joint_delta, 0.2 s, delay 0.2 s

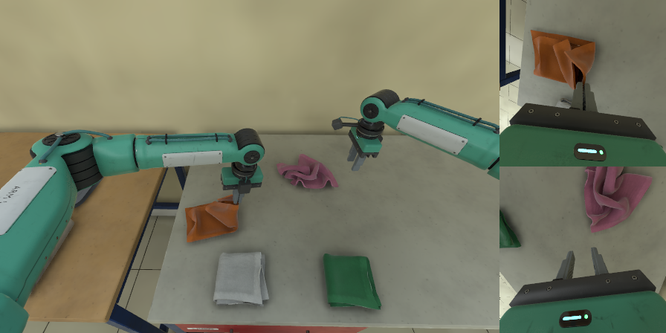R joints 79 50 -84 86 83 -87 -54, 652 -343 967, 0 -1 -100, 100 1 0, 34. L joints 79 18 -95 94 79 -92 91, 547 37 914, -5 17 -98, 24 -96 -17, 3. Torso joints 691. Base. Head 0 46. Camera 137 -2 1483, 69 0 -72, 0 -100 0

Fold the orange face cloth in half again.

L497387469370511432490497 B500500500
